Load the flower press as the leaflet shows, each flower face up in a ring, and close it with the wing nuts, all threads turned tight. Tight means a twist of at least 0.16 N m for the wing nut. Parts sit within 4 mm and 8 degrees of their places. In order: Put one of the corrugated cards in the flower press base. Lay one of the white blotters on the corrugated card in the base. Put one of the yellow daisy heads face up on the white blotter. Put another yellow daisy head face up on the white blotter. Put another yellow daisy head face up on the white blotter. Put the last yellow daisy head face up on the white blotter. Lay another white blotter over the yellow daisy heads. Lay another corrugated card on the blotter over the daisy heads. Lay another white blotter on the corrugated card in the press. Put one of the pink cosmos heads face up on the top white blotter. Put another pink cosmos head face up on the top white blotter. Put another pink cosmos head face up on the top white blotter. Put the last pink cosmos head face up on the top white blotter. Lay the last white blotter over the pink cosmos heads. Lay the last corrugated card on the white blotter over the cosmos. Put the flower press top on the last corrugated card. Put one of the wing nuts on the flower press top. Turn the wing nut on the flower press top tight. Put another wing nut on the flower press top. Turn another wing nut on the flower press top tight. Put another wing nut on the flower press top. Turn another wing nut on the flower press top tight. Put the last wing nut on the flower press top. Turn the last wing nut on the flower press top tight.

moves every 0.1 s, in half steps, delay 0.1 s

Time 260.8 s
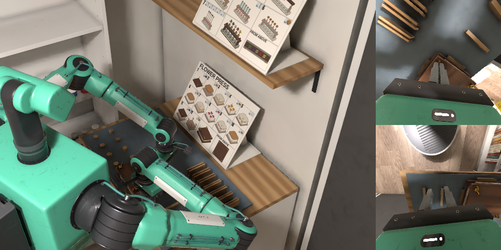C540 R465819514500600500429500571030e535780454 L479830564500600500449500414002e402727585

L500498500501620498500e501504498
Re498494499 L499498497500620500500
L499498497500618500500e504504498
L499498497500618500500
L499498497500620500500e497506501
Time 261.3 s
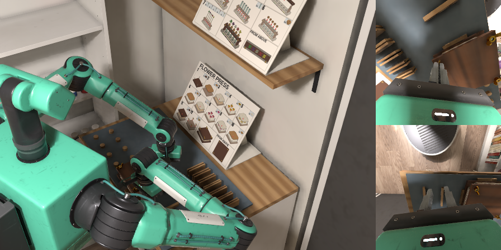C540 R465819514500600500429500571030e535780454 L480830564500600500400500510002e402728585

L499498497501620498500
L499498497500620500500e497504501
L499498497500612500500
L499498497501570498500
L498498499500524500500
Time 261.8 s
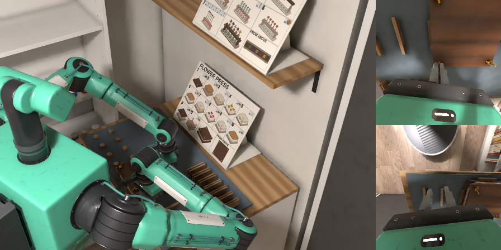C540 R465819514500600500429500571030e535781454 L480830563500600500474500597002e402729585

L498498499500504500500
hold
L498498499500500500537
hold
hold
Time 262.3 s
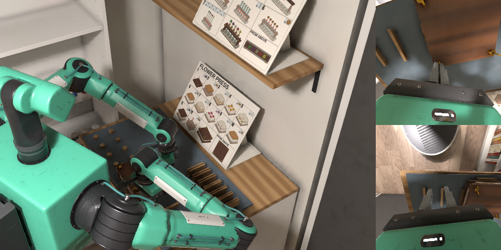C540 R465819514500600500429500571030e535780454 L480830563500600500485500599010e402729585

hold
L498498499500492500500e504496498
L498498499500450500500e504494498
L498498499500406500500
L497498498500384500500e497502501
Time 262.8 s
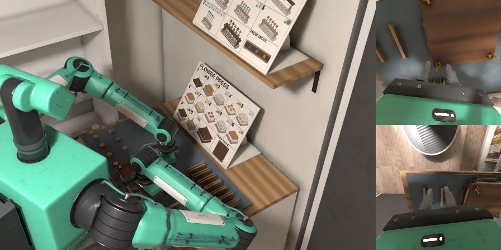C540 R465818514500600500429500571030e535780454 L480830564500600500469500595039e402728585

L496498500500380500500
L496498500500382500500e500498500
L496498500500380500500
L498496499500380500500e506496497
L497498498500380500500
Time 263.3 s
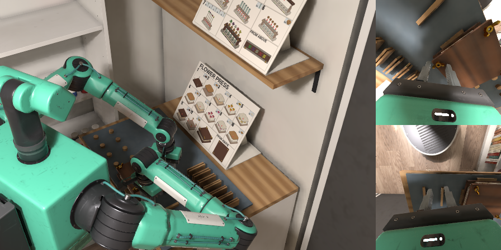C540 R465819514500600500429500571030e535780454 L479830564500600500401500515039e402728585

L497500498500382500500e503498499
L497502498500382500500
L498496499500380500500e504498498
L498494499500380500500
L496500495500380500500e509498496
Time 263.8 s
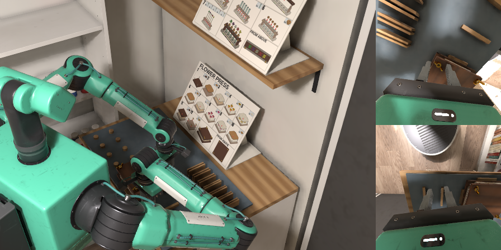C540 R465819514500600500429500571030e535780454 L479830564500600500434500425039e402726585

L496502495499380502500
L501496498500382500500e506496497
L499496497500382500500
L498498496500380500500e508498498
L497498498500380500500
